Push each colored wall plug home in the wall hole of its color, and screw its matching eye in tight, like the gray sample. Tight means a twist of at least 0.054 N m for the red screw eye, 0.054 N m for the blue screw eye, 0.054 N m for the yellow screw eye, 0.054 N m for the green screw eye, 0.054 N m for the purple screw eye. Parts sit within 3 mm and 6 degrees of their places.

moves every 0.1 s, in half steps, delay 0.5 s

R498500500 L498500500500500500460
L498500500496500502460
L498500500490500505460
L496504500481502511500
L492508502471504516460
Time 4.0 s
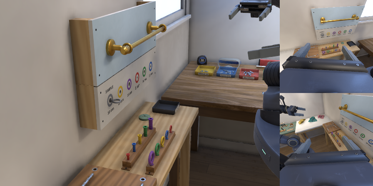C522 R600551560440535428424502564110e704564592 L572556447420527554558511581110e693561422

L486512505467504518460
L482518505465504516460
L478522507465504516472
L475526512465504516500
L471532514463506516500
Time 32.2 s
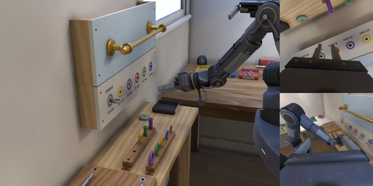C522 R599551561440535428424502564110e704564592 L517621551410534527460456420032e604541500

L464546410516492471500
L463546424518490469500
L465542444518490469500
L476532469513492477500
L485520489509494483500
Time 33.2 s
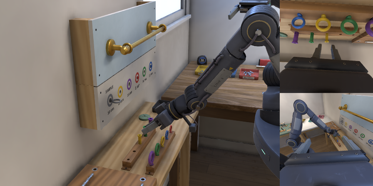C522 R599551561440535428424502564110e704564592 L501643510429565527462498407032e580542466

L490510503
L482518505
L476524507
L478520507
L484514507
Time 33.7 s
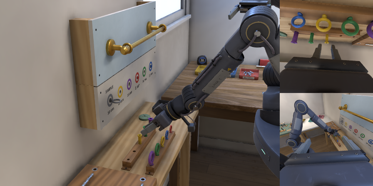C522 R599551561440535428424502564110e704564592 L500644510430566528463500407032e579543466

L490508503
hold
hold
hold
L502498500500500500468
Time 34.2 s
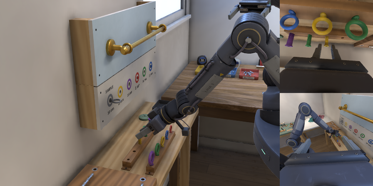C522 R599551561440535428424502564110e704564592 L495649512430566528463500407032e574547468

hold
hold
hold
hold
hold
hold
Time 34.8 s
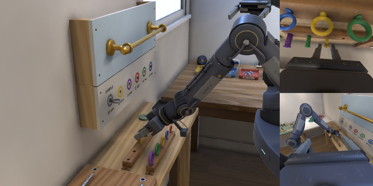C522 R599551561440535428424502564110e704564592 L494650512430566528463500407032e573549468

hold
L502478498
L502454498502498502500
L500430498508490508500
L500418496515480515500
L502416496519474521500
L504426496519474521500
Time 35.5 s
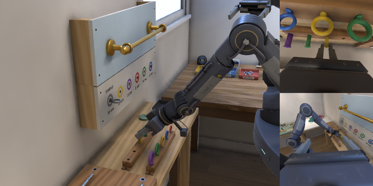C522 R599551561440535428424502564110e704564592 L494648512430566528463500407016e574548469

L504436494521474523500
L506442494521474523500
L508452494521476523500e506496494
L508456494524476525500
L508462492524478525500
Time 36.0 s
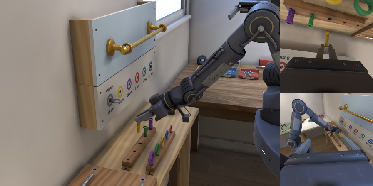C522 R599551561440535428424502564110e704564592 L494629512418553523478509403016e584539469

L510466493524478525500
L510470493524480525500
L512476493526480525500
L510480493526482526500
L508480494524484527500
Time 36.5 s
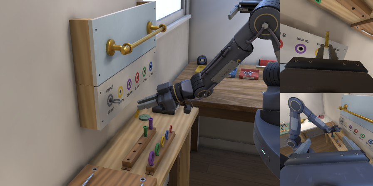C522 R599551561440535428424502564110e704564592 L495616510406531512497526404016e586538468

L508482494524484527500
L508484494526484528500
L508488494526486528500
L506490494524488529500
L504492496524488531500
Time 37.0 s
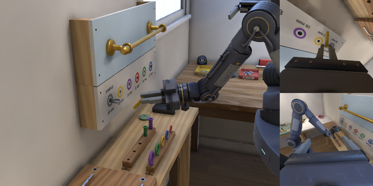C522 R599551561440535428424502564110e704564592 L498611509400510500504546411016e584541472

L502494496524488531500
L500494496524490531500
L498494496524490531500
L494496498524492531500
L490496501522492531500
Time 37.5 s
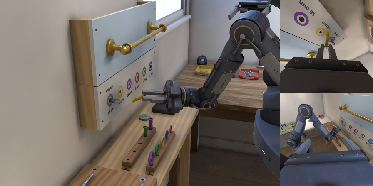C522 R599551561440535428424502564110e704564592 L499607508402485487500565424016e578547481

L490496501518494525500
L492496500511496517500
L496496498507498510500
hold
hold
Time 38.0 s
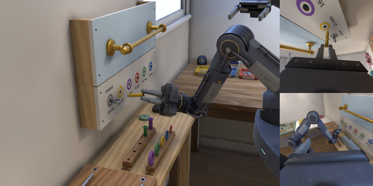C522 R599551561440535428424502564110e704564592 L498606508411463473486579440016e571559489

hold
L494498502
L484498505
L480498507
L480498505
L482500505
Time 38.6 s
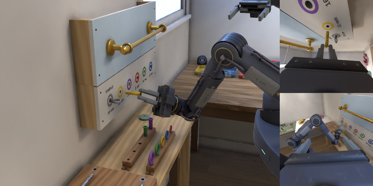C522 R599551561440535428424502564110e704564592 L496606508416456467479581445016e568565493

L482500505
L478498507
L474498508
L473498510
L471498510
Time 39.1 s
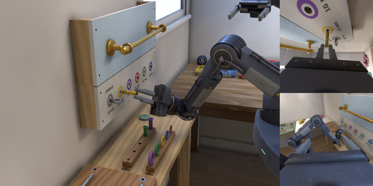C522 R599551561440535428424502564110e704564592 L492606510416456467479581445016e568567493

L474498508
L480500505
L490498503
hold
hold
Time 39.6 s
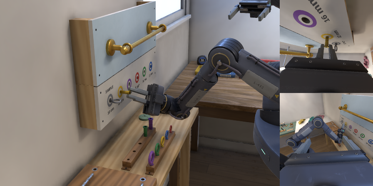C522 R599551561440535428424502564110e704564592 L485606513417456467479581445016e566571494

hold
L502500498498512492510
L500500500493526484509
L500500500493532478500
L500498500493530478500
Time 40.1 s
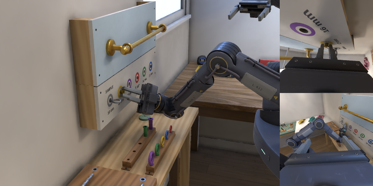C522 R599551561440535428424502564110e704564592 L481606514416456467479581445016e565573495

L502498498493530478500
L504500498491530479500
L506500500491530481500
L510502499493532478500
L512502497493532478500
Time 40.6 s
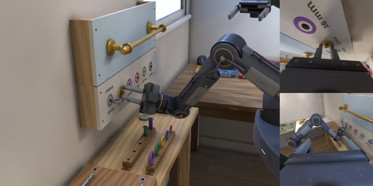C522 R599551561440535428424502564110e704564592 L481606515407466485479581445025e567565490

L514500497493532478500
L512500497493530478500
L510498497493528480500
L506500498493518488500
L502500498498508496500
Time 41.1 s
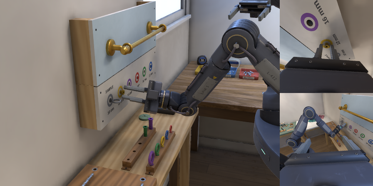C522 R599551561440535428424502564110e704564592 L482607515402484514479581445025e571553477

hold
L500498498500500500475
hold
hold
L502498500
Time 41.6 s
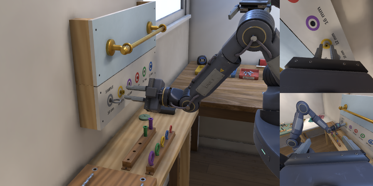C522 R599551561440535428424502564110e704564592 L484607515407500535479581445025e576545464

hold
hold
L500498498
L492498502
L482498505
L480498507
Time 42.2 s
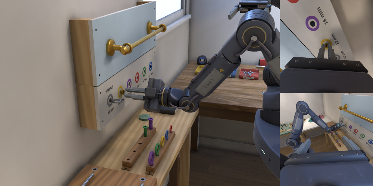C522 R599551561440535428424502564110e704564592 L484607515407501536479581445004e576545464

L480498505
L482500505
L480500505
L472500508
L469500510
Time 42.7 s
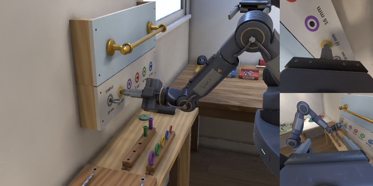C522 R599551561440535428424502564110e704564592 L481607516407501536479581445000e576546464

L467500510
hold
hold
hold
L486500503
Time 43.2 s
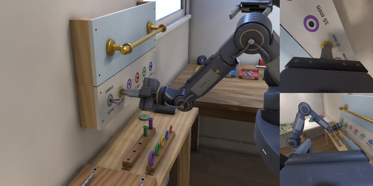C522 R600550560440535428423502564110e704564592 L480607516407500536479581445000e574547465

L508500496e512488499
L535504488490504497500
L561506482478510495534
L567512482470514494500
L559522488465514492500
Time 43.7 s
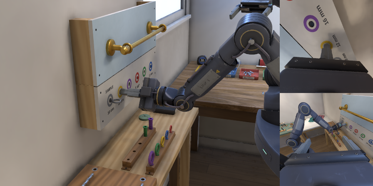C522 R600551560440535428424502564110e704563592 L480607516407500536479581445000e574547465

L554530499463514492500
L548536505463514492500
L543542507463514492500
L539546510463516492500
L535548514463516492500
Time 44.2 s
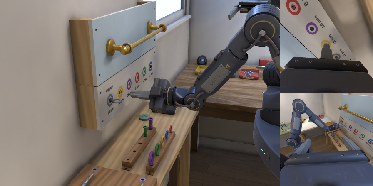C522 R599551561440535428424502564110e704564592 L491609514410510542478571433000e580541462

L529550516463514492500
L525552519465514490500
L519552517465514490500
L511550517463514492500
L505548518463514492500
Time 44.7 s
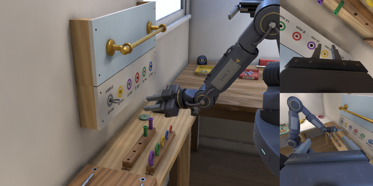C522 R599551561440535428424502564110e704564592 L503622516418534546470544415034e587537464

L499546516463514492500
L493540514465514492500
L491530511474512494500
L490518505482508495500
L496508500490504499500
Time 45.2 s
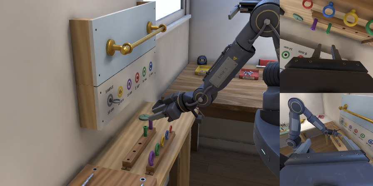C522 R599551561440535428424502564110e704564592 L507634521426553542462520410034e588538472

hold
L502500498
hold
hold
hold
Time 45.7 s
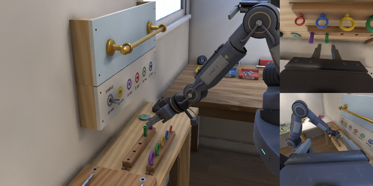C522 R599551561440535428424502564110e704564592 L505643524434566535454500411034e587541482

L490508505
L481518509
L477524511
L479522509
L484514507
L490508503
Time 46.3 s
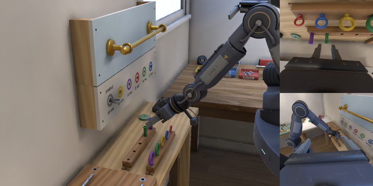C522 R599551561440535428424502564110e704564592 L505643524434566535453500412034e586542483

L498502500
hold
L502498498500500500466
hold
hold
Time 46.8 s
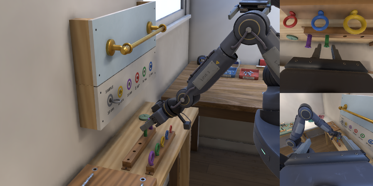C522 R599551561440535428424502564110e704564592 L500648527434566535453500412034e582547486

hold
hold
hold
hold
hold
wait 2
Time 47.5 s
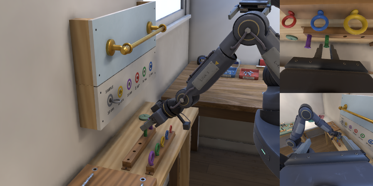C522 R599551561440535428424502564110e704564592 L499649527434566535453500412019e581547486

L502478500
L502458500502498502500
L500448502513496509500
L500450506523494517500
L505452510529494522500e514490499
L509454515532494524500
L513456519532492526500
L515456523530492524500
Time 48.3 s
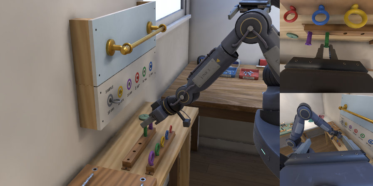C522 R599551561440535428424502564110e704564592 L499644527433566535454500411018e583545485

L520458529530492524500
L524458535532492526500
L528458538532492526500
L533458542530490526500
L535460544530488524500
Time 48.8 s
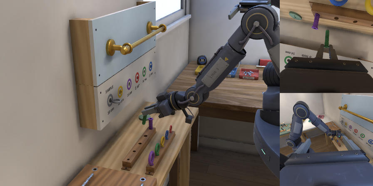C522 R599551561440535428424502564110e704564592 L501632531420542544458514410018e587543486

L535464546530488524500
L533466548530486524500
L533468548529484522500
L533470546529482522500
L533472544527480520500
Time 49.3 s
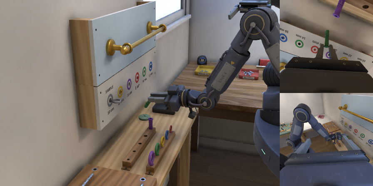C522 R599551561440535428424502564110e704564592 L507621540411510544460529413018e590546495

L526476540527478518500
L524478537529478518500
L518482531529478518500
L514486527527478518500
L509488521527478516500
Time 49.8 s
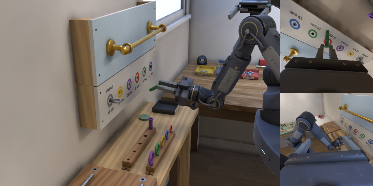C522 R599551561440535428424502564110e704564592 L516613553407481530464544418018e594554510

L505490518529478516500
L501490512529478516500
L496494508527480516500
L494494502523484513500
L494496498517490509500
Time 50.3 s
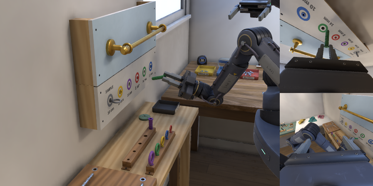C522 R599551561440535428424502564110e704564592 L522607564409459500473560425018e597569523

L496498498
L500498498502498502500
hold
hold
L492500502
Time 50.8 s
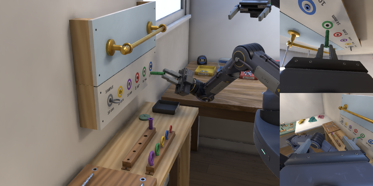C522 R599551561440535428424502564110e704564592 L521606567417451474476574437018e595584529

L482498505
L476498507
L478498507
L480498505
L480498505
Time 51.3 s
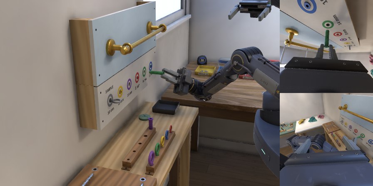C522 R599551561440535428424502564110e704564592 L521606567418450471476575438018e595585529

L476498507
L471498510
L467500512
L467498510
L471498510
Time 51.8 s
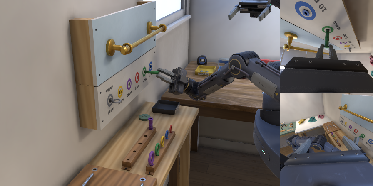C522 R599551561440535428424502564110e704564592 L515606569418450471476575438018e593589529

L476498507
hold
L498498500
hold
hold
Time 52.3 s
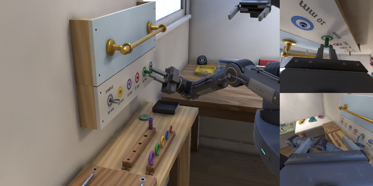C522 R599551561440535428424502564110e704564592 L507606572418450471476575438018e590597529

L500500500495512490510
L500500500493524480500
L500498500491528477500
L502500500491528477500e511406475
L502500500490530475500
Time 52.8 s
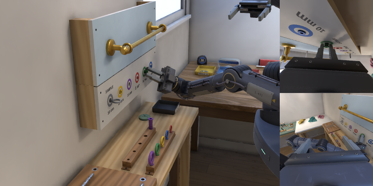C522 R599551561440535428424502564110e704564592 L504606573418450472476575438018e589601529

L502498498493528476500
L506500500493528476500
L510504499491528477500
L512502497490528475500
L512502495490528475500
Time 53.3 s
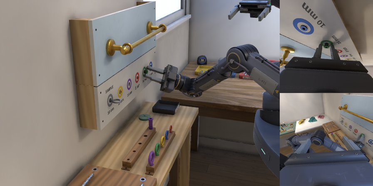C522 R599551561440535428424502564110e704564592 L503606574407464494476574437028e590581525

L510500495491528477500
L508500496493526478500
L506498498495516486500
L504498498498506494500
hold
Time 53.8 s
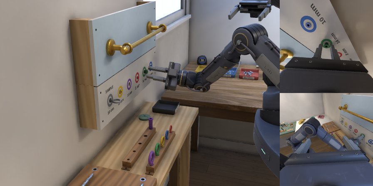C522 R599551561440535428424502564110e704564592 L506607574403489524476574437028e591558511

L500498498500500500472
hold
hold
hold
hold
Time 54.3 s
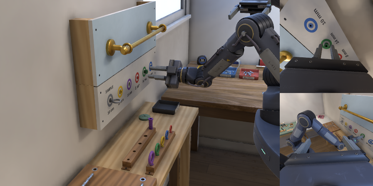C522 R599551561440535428424502564110e704564592 L507607573407501536476574437028e590552504

hold
L500498498
L490498503
L480498505
L478498505
L482498505
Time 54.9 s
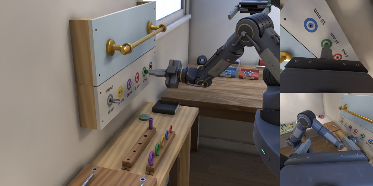C522 R599551561440535428424502564110e704564592 L507607573407501536476574437000e590552504

L482498507
L478498507
L473498510
L469498510
L467498510
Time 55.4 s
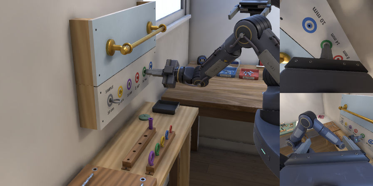C522 R599551561440535428424502564110e704564592 L503607575407501536476574437000e588554505

hold
hold
L486498503
L506500496500502500500
L533502484490506499500
